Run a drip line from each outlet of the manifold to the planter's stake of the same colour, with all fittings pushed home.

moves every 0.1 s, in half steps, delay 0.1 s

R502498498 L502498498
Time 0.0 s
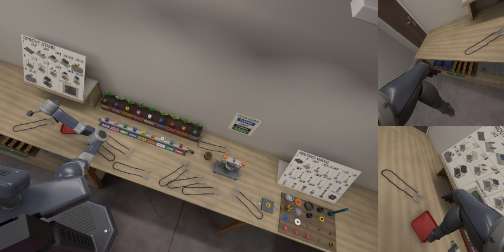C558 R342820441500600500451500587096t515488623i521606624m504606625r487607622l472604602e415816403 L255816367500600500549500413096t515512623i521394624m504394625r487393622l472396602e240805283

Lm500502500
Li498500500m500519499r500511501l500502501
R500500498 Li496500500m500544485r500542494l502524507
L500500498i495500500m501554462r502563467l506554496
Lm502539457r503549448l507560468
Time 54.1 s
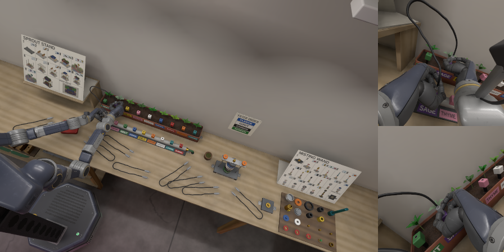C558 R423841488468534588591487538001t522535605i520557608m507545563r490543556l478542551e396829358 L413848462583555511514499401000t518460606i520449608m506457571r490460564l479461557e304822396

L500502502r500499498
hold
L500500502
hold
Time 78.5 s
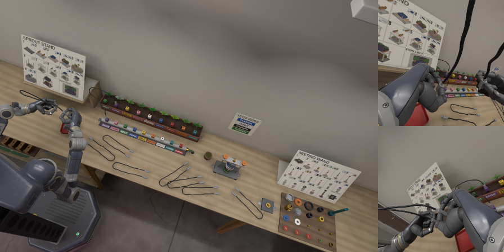C558 R369792426413515546546494589001t519535606i519557608m507545563r490543556l478542551e385838318 L351798436589544488481512403001t517466606i518444608m507455563r490458556l478459551e262831375

R502586514509512516500t504529479i507473476 L502420488497492506500e466444600
R496582513509516516500t505530478i508472475 L502416488495490505500e475430607
R494580511507518517500t504529478 L502412486493488505500e488416612
R494576511503520517500 L502410486493488505500
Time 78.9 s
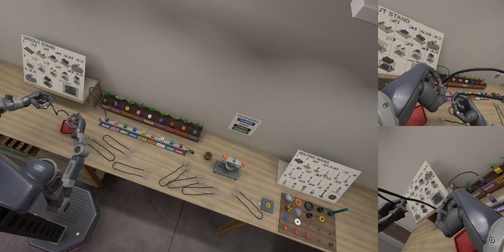C558 R369811430416500555555494583000t519537606i518558608m507545563r490543556l478542551e379835306 L351779434587549493488508401001t517466606i518444608m507455562r490458556l478458551e257816399

R494568509502520514500 L502412488493488505500
R497550506500516510500 L502426488493490505500
R499532504499512508500t503526480i507472476m500501499r499500499 L502450490495494503500
R500516502t503524483i507474479l500500499 L501474494
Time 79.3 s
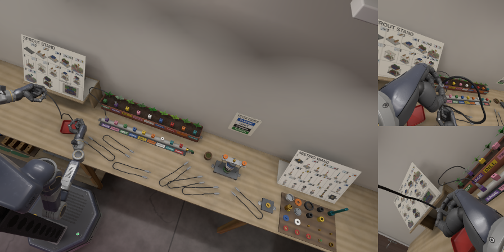C558 R369823432424492565565499576000t519537606i518558608m507545563r490543556l478542551e378834303 L352764433585552497495503400001t517466606i518444608m507455562r490458556l478458551e259800414

Rt502520487i505477483m500501498r500501498l500500498 L501490496498500500500
Rt502516490i505480486r500501498
Rt501513493i504483489r500501499
Rl500500501
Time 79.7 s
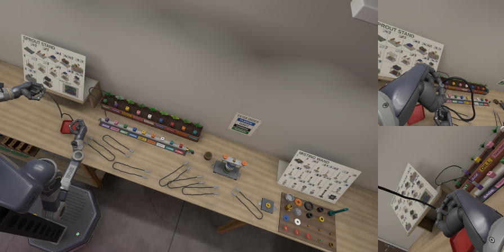C558 R369825433426491567567500574001t519536606i518558608m507546561r490543555l478542550e377834303 L352760432585552497496501400001t517466606i518444608m507455562r490458556l478458551e260796417

Rm500499501r500500501
hold
hold
R500498498 L500498498
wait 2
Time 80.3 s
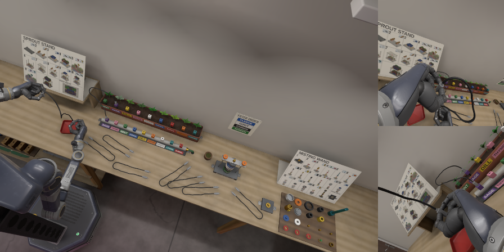C558 R369825433426491567567500574001t519535606i518557608m507545562r490543555l478542550e377834303 L352760432585552497496501400001t517466606i518444608m507455562r490458556l478458551e260796417

hold
Rt501512494i503487491
Rt500504498i501494497
R501498496t500499500i500501500
Rt500498500i500502500
Rt501497501i500503500
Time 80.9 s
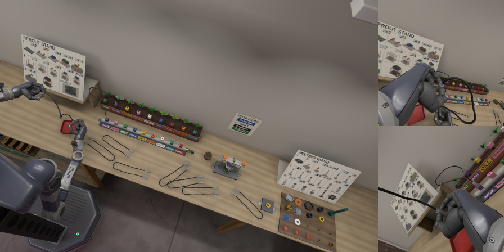C558 R369825433426491567567500574003t518534606i518559609m507545562r490543555l478542550e377834303 L352760432585552497496501400001t517466606i518444608m507455562r490458556l478458551e260796417

Rt500496500i499503499
Rt499495500i499507500m500499505r500499502l500499501
Rm500500507r500498506l501498505
Ri500503500m499501507r500498504l501498506
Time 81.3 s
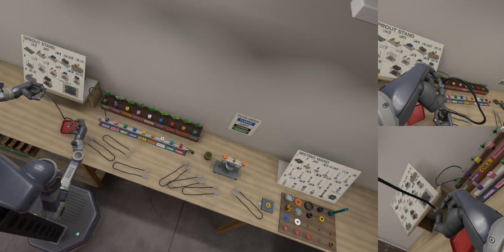C558 R369825433426491567567500574011t518529607i517564608m507544565r490543557l478542551e377834303 L352760432585552497496501400001t517466606i518444608m507455562r490458556l478458551e260796417

Rm499500506r500498506
R500500498m500499505r500499505
Rr500499505l500500502
Rm500500502r500500502
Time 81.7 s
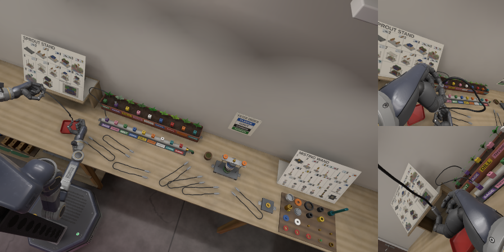C558 R369825433426491567567500574012t518528607i518566608m506544573r490540565l478540557e377834303 L352760432585552497496501400001t517466606i518444608m507455562r490458556l478458551e260796417

R503502494m500500501r500500501l500500502
R508506491 Lt502486493i504517487r500499500
R515514484
R522522478l501499501
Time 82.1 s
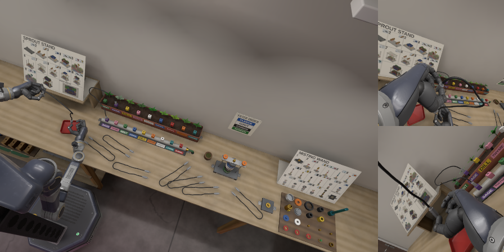C558 R370826431426491567567500574012t518528607i518566608m506544574r490540566l478540559e376834302 L352760432585552497496501400001t517466606i519444608m507455562r490457556l478458551e260796417

R527526474
R525524476
R515514484
hold
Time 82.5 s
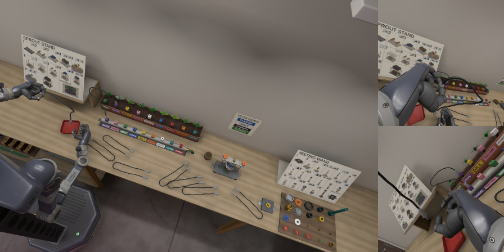C558 R375831427426491567567500574012t518528607i518566608m506544574r490540566l479539560e373832300 L352760432585552497496501400001t517466606i519444608m507455562r490457556l478458551e260796417

hold
hold
hold
hold
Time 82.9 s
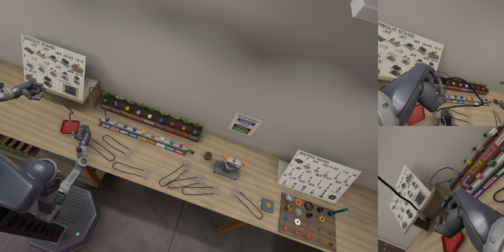C558 R375832427426491567567500574012t518528607i518566608m506544574r490540566l479539560e372832299 L352760432585552497496501400001t517466606i519444608m507455562r490457556l478458551e260796417

hold
hold
hold
hold
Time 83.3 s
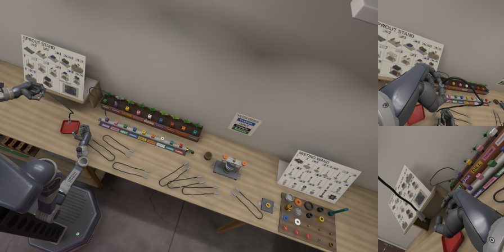C558 R375832427426491567567500574012t518528607i518566608m506544574r490540566l479539560e373832299 L352760432585552497496501400001t517466606i519444608m507455562r490457556l478458551e260796417

hold
hold
hold
R498496498498498500500t499497500i499503500
R498494500494496497500t499496500i499504500
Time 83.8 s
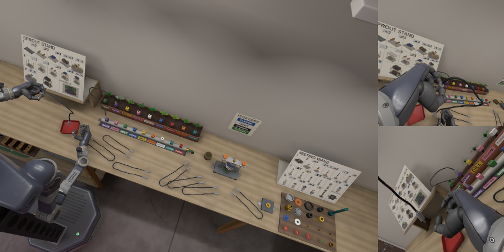C558 R375831427426492566566501575014t518527607i517567608m506544574r490540566l479539560e373832299 L352760432585552497496501400001t517466606i519444608m507455562r490457556l478458551e260796417

R494492499491492494500
R490488500487488494500
R488484500485486493500
R490482500483486491500
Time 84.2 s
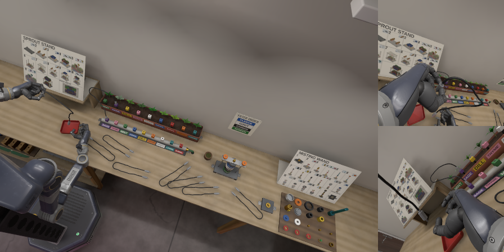C558 R374830427421500561561504579018t517524607i517570608m506544574r490540566l479539560e375833300 L352760432585552497496501400001t517466606i519444608m507455562r490457556l478458551e260796417

R488482498479486490500
R486482498477486492500
R488482500475486492500
R488480500473488491500
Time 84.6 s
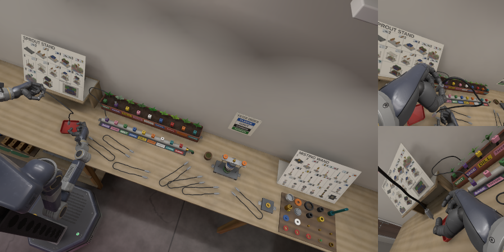C558 R370826426415516550552515584018t517524607i517570608m506544574r490540566l479539560e379835306 L352760432585552497496501400001t517466606i519444608m507455562r490457556l478458551e260796417

R483478503471490491500
R481480505473492489500
R483484505481496493500
R487488506490498496500
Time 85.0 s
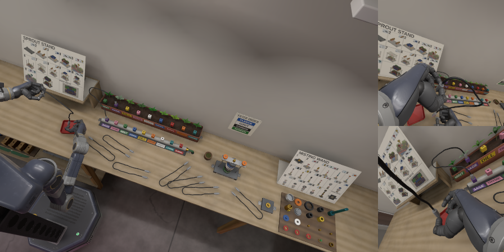C558 R367823427414529541549526583018t517524607i517570608m506544574r490540566l479539560e383837314 L352760432585552497496501400001t517466606i519444608m507455562r490457556l478458551e260796417

R493494503
hold
R498500498500500500500
hold
hold
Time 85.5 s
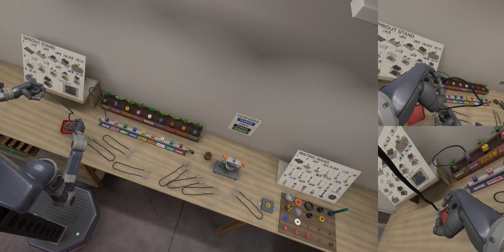C558 R365822428414532540549528583018t517524607i517570608m506544574r490540566l479539560e385838317 L352760432585552497496501400001t517466606i519444608m507455562r490457556l478458551e260796417

R492498501t501504500i501495500
R486496502502500502500t501505500
R490498500i501495500
Ri500495500
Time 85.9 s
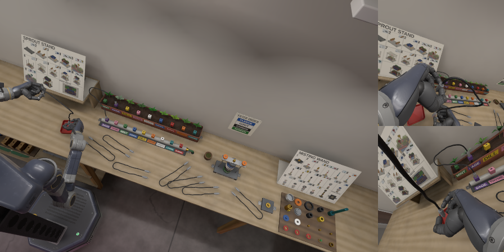C558 R363822429414530540548528583012t518528607i518565608m506544574r490540566l479539560e385838317 L352760432585552497496501400001t517466606i519444608m507455562r490457556l478458551e260796417

Rt500502500i500495500
Rt500502500i501495500
Rt500503500i501494500
R500498498t500504500i501495500 Lt503486494i504518486
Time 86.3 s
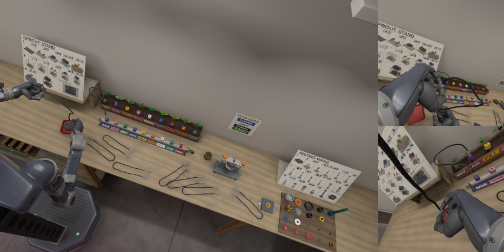C558 R363822429414530540548528583007t518530607i518560608m506544574r490540566l479539560e385838317 L352760432585552497496501400001t517466606i519444608m507455562r490457556l478458551e260796417

Rt500504500i501494500
Rt500502498i500496497
Rt501509494i502491493m500500497r500500498l500500498
Rt502515491i503486490r500500497
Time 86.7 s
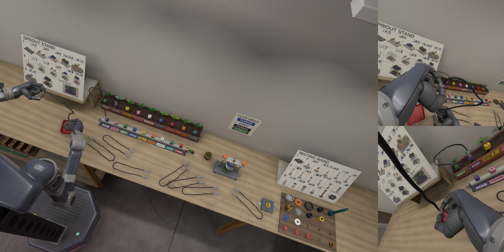C558 R363822429414530540548528583003t518533606i519556608m506544573r490540565l479539559e385838317 L352760432585552497496501400002t518466606i519444608m507455562r490457556l478458551e260796417

Rt502515492i503485490m500500497r500500497l501500497
Rt502516492i503483490m500500497r500500497
Rm500500497r500500497l501501497 B500496500
Rm500500497r500500497 B500487500
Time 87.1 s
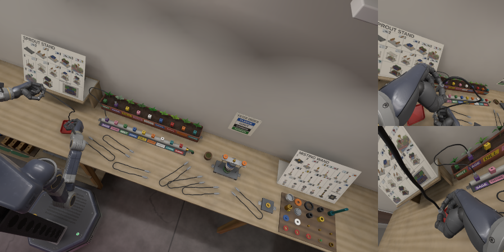C558 R364822429414531540548528583001t518534606i518556608m506544569r490540561l479539556e386838317 L352760432585552497496501400002t518466606i519444608m507455562r490457556l478458551e260796417

Ri504483489m500500497r500500497l500500498 B500475500
Rm500500497r500501497l500500498 B500463501
B499453501
Rm500500497l500501498 B499446500
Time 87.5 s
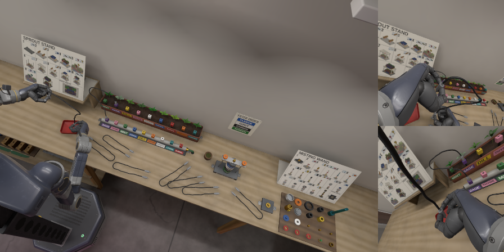C558 R375822425414531540548528583001t518534606i518556608m507544566r491540558l479540553e395838314 L363760429585552497496501400002t518466606i519444608m507455562r490457556l478458551e270796414

Rm500501498r499501498 B500441500
L498500498500498500500 B500438501
B499437501
Rm500501499r500502499l500501499 B499438501
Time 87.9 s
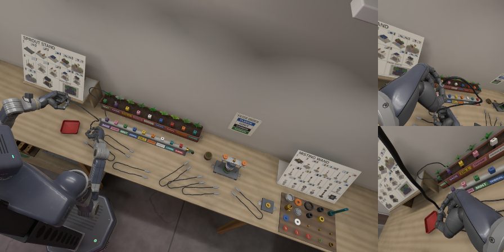C558 R400822417413530540548528583002t518534606i518556608m507545563r490541556l479541552e419838307 L389761421585552498497501400002t518466606i519444608m507455562r490457556l478458551e294796406

B500442501
L498498498 B500448501
B500455500
B500464500
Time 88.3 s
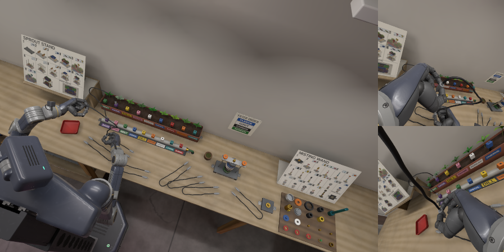C558 R427822409413530540548528583002t518534606i518556608m507546562r490543556l478542551e449838298 L415761413585553499497501400002t518466606i519444608m507455562r490457556l478458551e323796397

B500475500
B499487500
hold
hold
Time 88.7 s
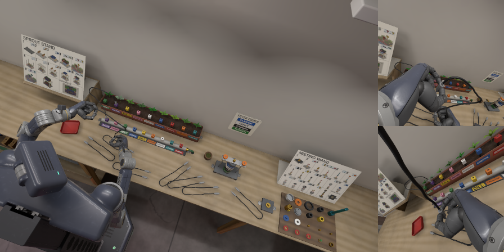C558 R434822407413530540548528583002t518534606i518556608m507546562r490543556l478542551e456838296 L422761410585553498497501400002t518466606i519444608m507455562r490457556l478458551e329796394

hold
hold
hold
hold
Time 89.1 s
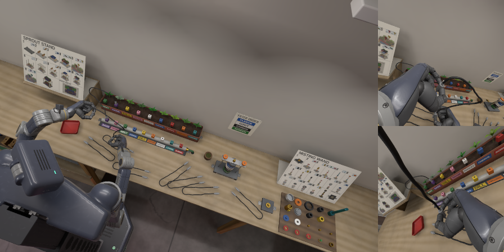C558 R433822407413530540548528583002t518534606i518556608m507546562r490543556l478542551e455838296 L421761411585552498497501400002t518466606i519444608m507455562r490457556l478458551e329796394

hold
hold
R503500507500504498500 L501516504498502498500
R507504516499508496500 L506536509497502495500
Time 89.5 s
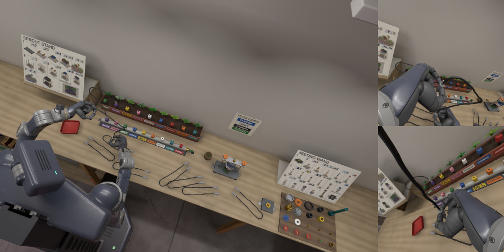C558 R433822408414531541549528582002t518534606i518556608m507546562r490543556l478542551e455838296 L421762411585552498497501400002t518466606i519444608m507455562r490457556l478458551e329798393

R515510529499514492500 L514562515495502491500
R521514542500518490500 L521586518496502489500
R524516551498522487500i504483488 L527598517496498487500e512600409
R525516555500524488500t501515493 L527602517498494489500e518590400
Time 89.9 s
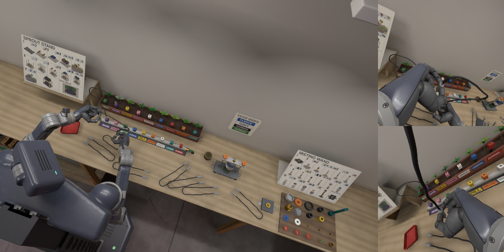C558 R438825417422538551561525575002t518534606i518556608m507546562r490543556l478542551e458838301 L426779415589545495496498400002t518466606i519444608m507455562r490457556l478458551e331817378

R528516560502524488500 L527602521499490492500e528578397
R530514562502524486500 L523600529501484494500e534564400
R533510567502524486500 L517596540501480496500e535548415
R532504573502522488500 L512592549501478496500e534534433
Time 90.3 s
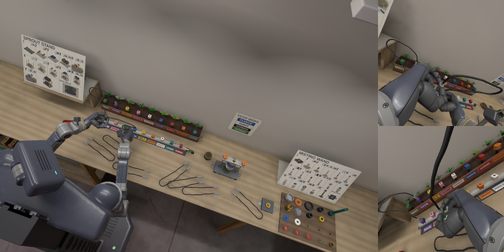C558 R444829430435543562574518565002t517534606i518556608m507546562r490543556l478542551e460837308 L431799421591541503505498400002t518466606i519444608m507455562r490457556l478458551e336829361

R533500579504520489500 L504586558502476498500
R534496581504520489500 L499582563502474500500
R534492581504518489500 L495576564502472502500
R534492581506516489500 L492572566502470502500
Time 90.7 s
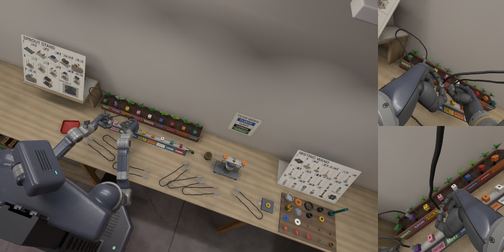C558 R452829448449546572584510553002t517534606i518556608m507546562r490543556l478542551e462835323 L432818435589540520523499403002t518466606i519444608m507455562r490457556l478458551e343835349

R532494581508516489500 L491568563502468502500
R531498577506516489500 L490564559501468504500
R527506568506512489500 L489562553501470504500
R524514557506510491500 L490560547501472504500e516494527
